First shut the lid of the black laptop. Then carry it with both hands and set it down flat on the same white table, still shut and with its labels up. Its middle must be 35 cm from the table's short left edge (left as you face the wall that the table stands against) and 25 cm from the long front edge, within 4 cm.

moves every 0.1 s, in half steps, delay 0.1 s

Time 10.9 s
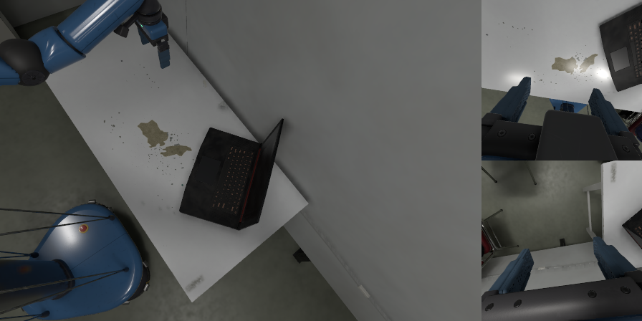C567 R565673204500600500437500578094e487631213 L461670399500600500563500422094e401635352

hold
R500498506501496498500 L501498496502502501500
R500494519502490494494 L502496492504504499494
R503488541506478489500 L503494484511510499500
R505480563508466482495 L506490475518516497489
R506476580512458477500 L511486466522522497500
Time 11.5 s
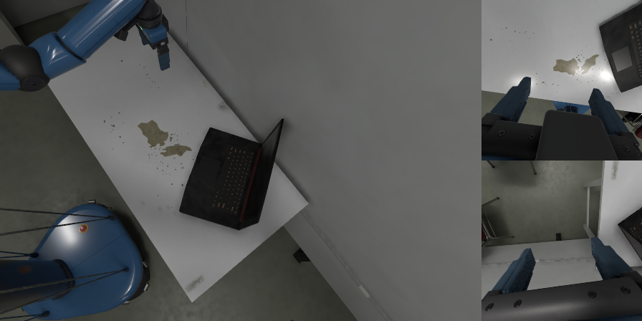C567 R565671210506600503428502570084e486633214 L462669397501600506558505419091e401637349

R508472593513450473495 L512484462526524498494
R508470597514448471500 L515484461528524499500
R508470599514448471495 L516484459528524499495
R506470599514446471500 L516484459526526498500
R505468601514446471494 L516484459526526498495
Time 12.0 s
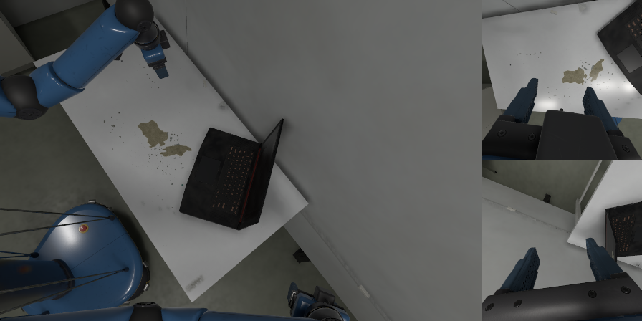C567 R567663237526594523406519530074e480641221 L466665386507595530539525411073e400646337

R505468601515448473500 L516484459526524498500
R505468601515448473495 L516484459528524499495
R503468600514448471500 L516482459528526499500
R501468599514448471495 L516482459526526498495
R501468599514448471500 L516482459527524496500
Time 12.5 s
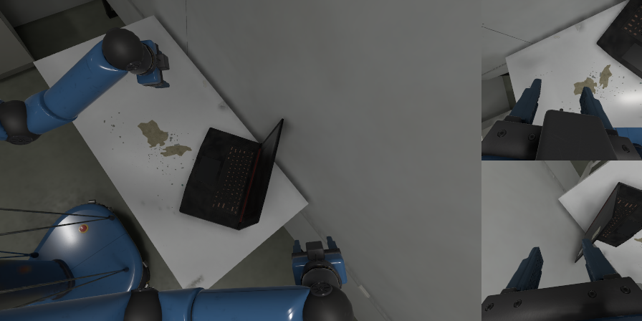C567 R569654265531581550411543486058e479642228 L470660375519584550517547414058e396654324

R499466601516446471495 L518482458528524497495
R499466601516446471500 L518482458528526499500
R499466599514448471495 L516480457526526498494
R497468598514448471500 L516480457526524498500
R496468597514448471496 L519482456527524496496
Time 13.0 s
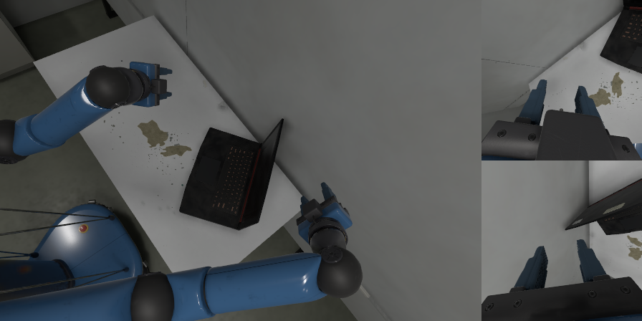C567 R568645292520565573442568455048e483636234 L475655363535569564499568427047e390659314

R495468591513450473500 L516482457526524498500
R496470583512454475500 L515482461524522497500
R498478565509464480500 L512486470518518497500
R500486540506478487500 L506492481511512499500
R498492520504488495500 L503496490506506500500
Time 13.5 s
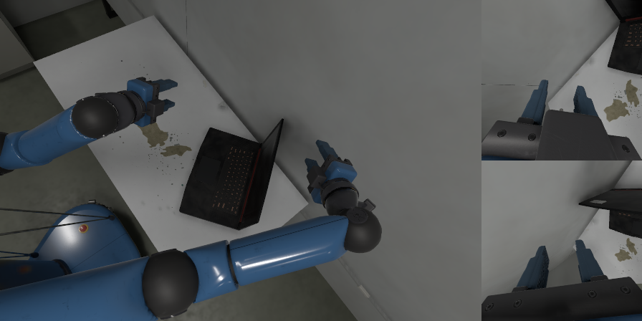C567 R568638314500554584481582447044e491619243 L479651353549554568488582444043e384663308

R498496506501496498500 L501498496
R501498498
hold
hold
hold
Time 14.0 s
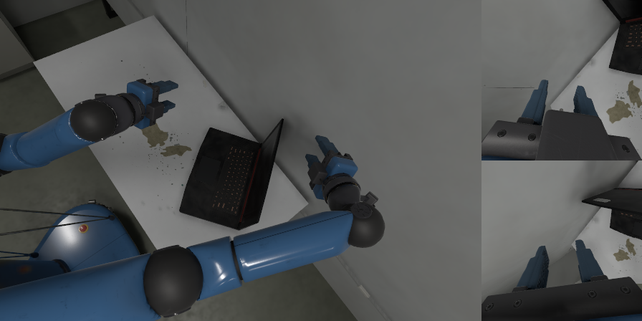C567 R567638316498554584484583447044e492615245 L479650352550553568487583446043e383664308

R500500500
R500504500 L500504500
R500512500e500516500 L500512500e500514500
R498522499e500528500 L498522499e500526500
R500532500e500536500 L498530499e500534500
R500536500e500538500 L500538500e500538500
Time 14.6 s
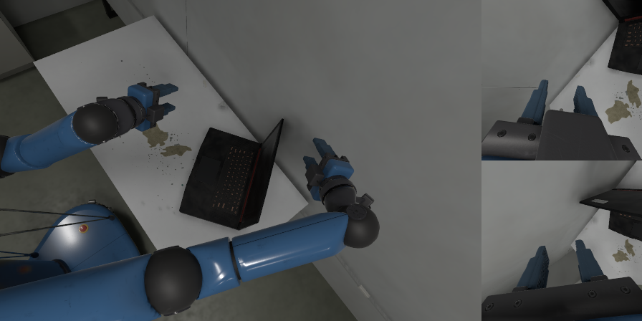C567 R567642316498554584484583447044e492619245 L479654352550553568487583446043e383667308

R500546500e500542500 L500546500e498542499
R500552500e498544499 L500552500e494544498
R500548500e498544499 L500550500e496544499
R498540499e500542500 L500542500e498542499
R498538499e500540500 L498538499e500540500
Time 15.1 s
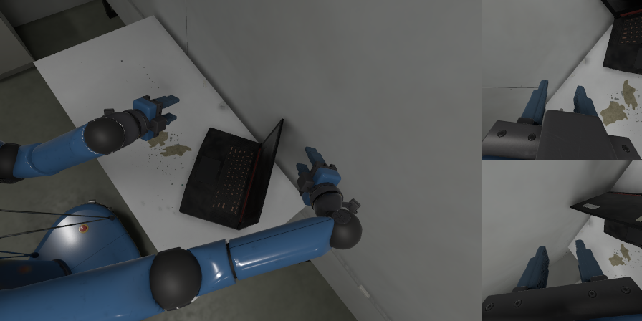C567 R567655316498554584484583447044e492630244 L479668352550553568487583446043e382678308

R500540500e500540500 L498538499e500540500
R500542500e500542500 L500542500e500542500
R500538500e500542500 L500540500e500542500
R500538500e500542500 L500538500e500540500
R500538500e500540500 L500538500e500540500
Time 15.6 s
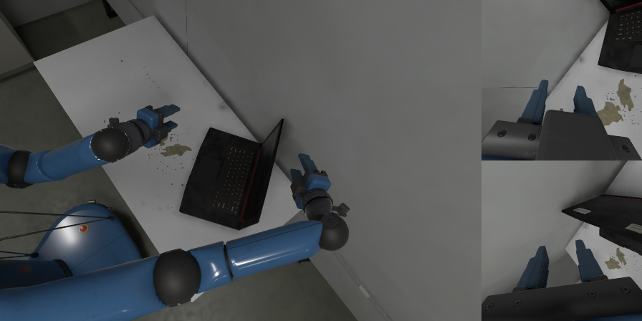C567 R567666316498554584484583447044e492642244 L479679352550553568487583446043e382690308

R498540499e500542500 L500540500e500540500
R498538499e500542500 L498538499e500540500
R500540500e500540500 L498540499e498540499
R500538500e500540500 L500540500e500540500
R500538500e500542500 L500540500e500540500
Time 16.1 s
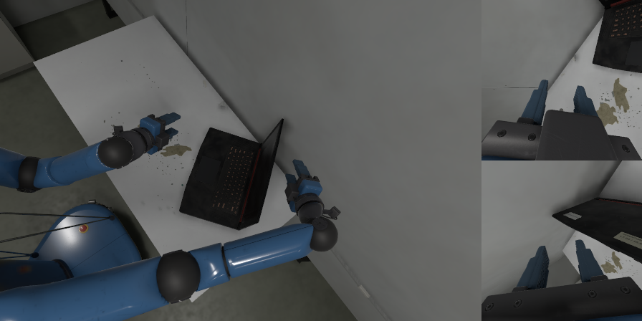C567 R567677316498554584484583447044e492653244 L479690352550553568487583446043e382701308

R500540500e500542500 L500540500e500542500
R500540500e500542500 L500540500e500542500
R500542500e500542500 L500540500e500542500
R498542499e500544500 L498542499e498542499
R498540499e500542500 L498542499e498542499
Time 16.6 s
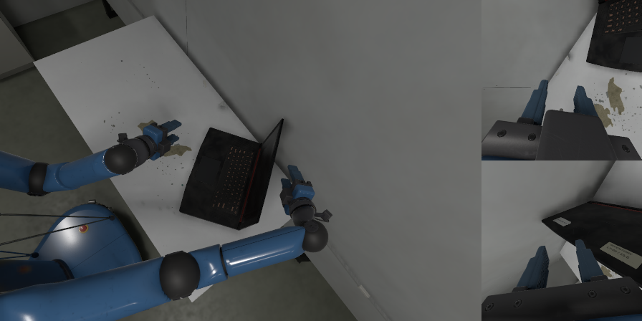C567 R567689316498554584484583447044e492664245 L479702352550553568487583446043e383712308

R500540500e500540500 L501540498e500540500
R500538500e500540500 L500538500e500540500
R500538500e500540500 L500538500e500540500
R500536500e500540500 L498534499e502540501
R500528500e500540500 L498528499e506538500
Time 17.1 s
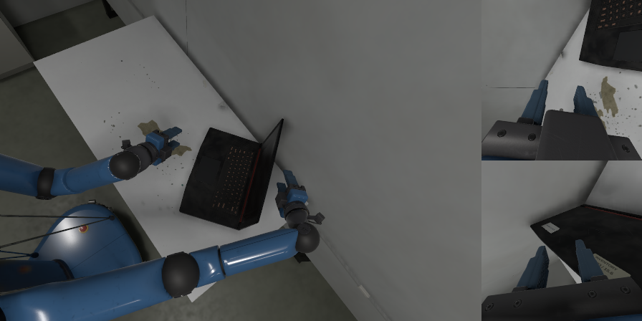C567 R567700316498554584484583447044e492676245 L479713352550553568487583446043e382724308

R498516499e500528500 L500518500e504526499
R498508499e500512500 L500508500e502512501
hold
hold
hold
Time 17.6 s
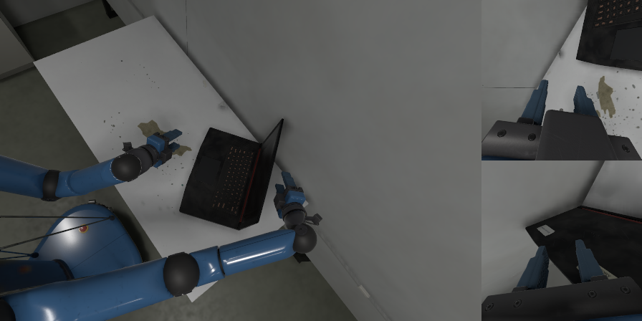C567 R567703316498554584484583447044e492682245 L479716352550553568487583446043e384730308

L500502500
hold
R496502501
R489502503
R473500510 L500500500
R455500517 L502502501501500498500
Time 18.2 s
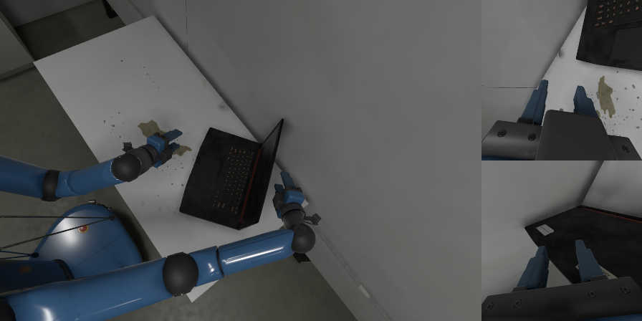C567 R566704316498554584484583447044e491683245 L479716352550553568487583446043e383730308

R434498521 L501504503
R414494525 L501504503502500501500
R403498527
R400508528 L500500500
R405524528 L500500500501500498500
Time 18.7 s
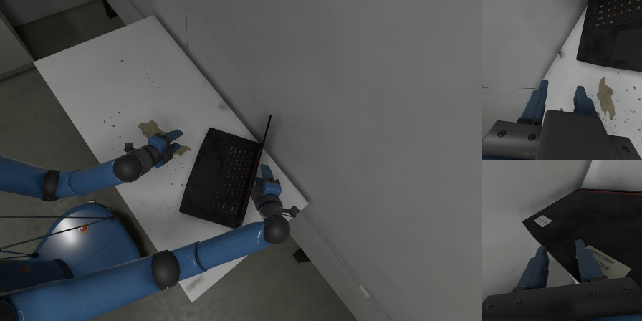C567 R548703322499554584484583447044e479703247 L480717352550552569487583446043e383730308

R412540526
R422554525 L500502500
R432568526
R443580528
R455586527
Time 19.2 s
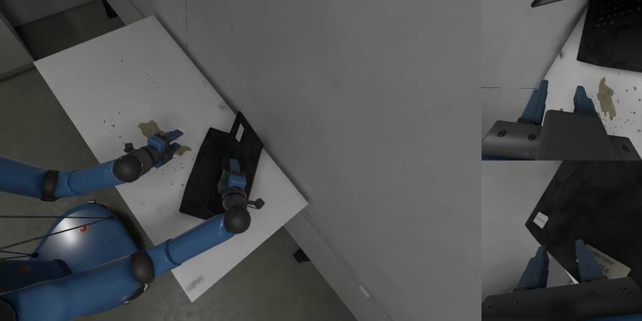C567 R524715329499554584484583447043e461719247 L480717352551551569488584447043e383730308

R466590527
R477594526
R486592525
R495586522
R499574516
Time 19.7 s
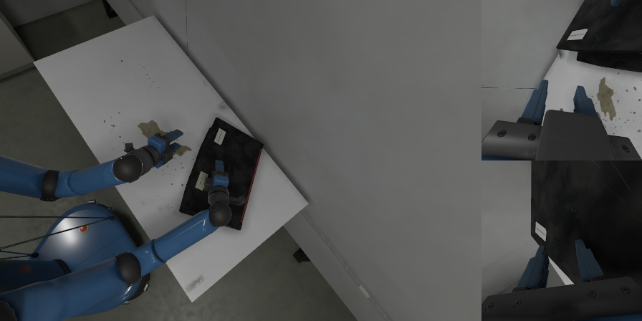C567 R516740336498554584484583447044e450726246 L480717352551552569488584447043e383730308

R502558513
R503542509 L502500501
R502530507 L503500499
R503514503 L503500499
R506498500 L503500499
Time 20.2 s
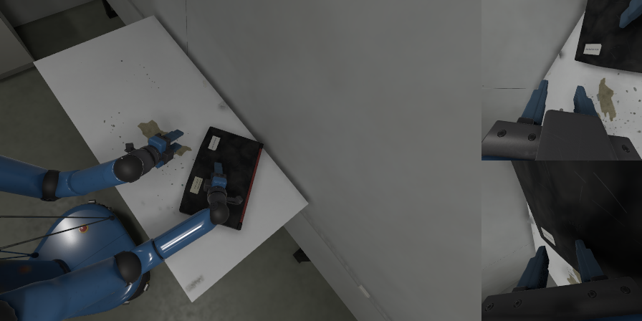C567 R516755339498554584484583447043e450726246 L481717352551552569488584447043e383730308

R513484498 L504502499
R520470498 L506504500
R527454496 L509502499
R537438491 L512502495
R548430488 L513504494
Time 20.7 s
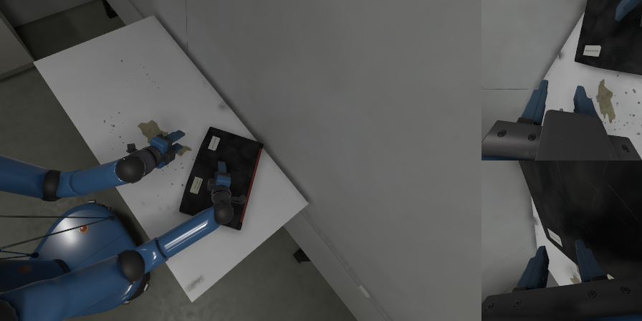C567 R520749339498554584484583447044e453724248 L482718352551552569488584447043e384729308

R561430486501502498500 L515506494
R575438484 L516506497
R581448482501502498500 L513504498
R586454482 L511504497
R588458480499504497500 L508504496
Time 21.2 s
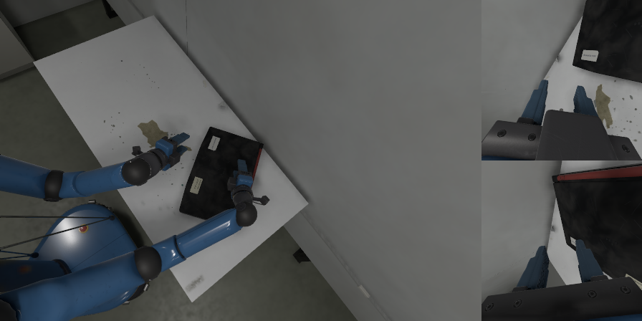C567 R538731335500553585484584447044e468713250 L486720351551552569488584447043e386728307

R588460480 L505502497
R581466482499504497500
R564472485 L502500501
R541482490501502498500
R523490495
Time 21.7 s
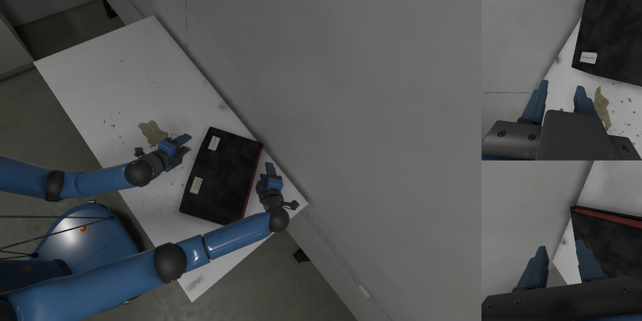C567 R560722330503554584484584447044e485692251 L488720350551552569488584447043e387728307

hold
hold
hold
hold
R500504500 L500502500
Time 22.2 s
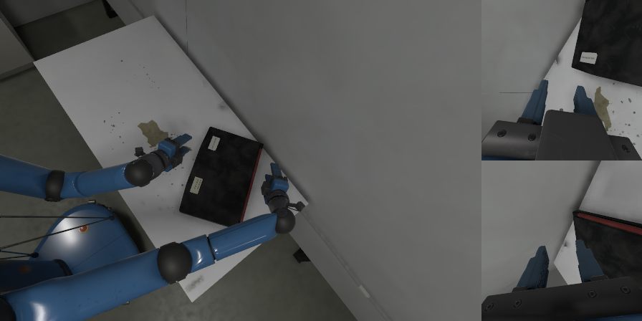C567 R563720330504553584484584448044e487688251 L488720350551552569488584447043e387728307

R500512500e498514499 L500512500e500512500
R500526500e498532499 L500528500e500528500
R500540500e498542499 L500540500e500540500
R500548500e500544500 L500548500e498544499
R500554500e500544500 L500554500e496544499
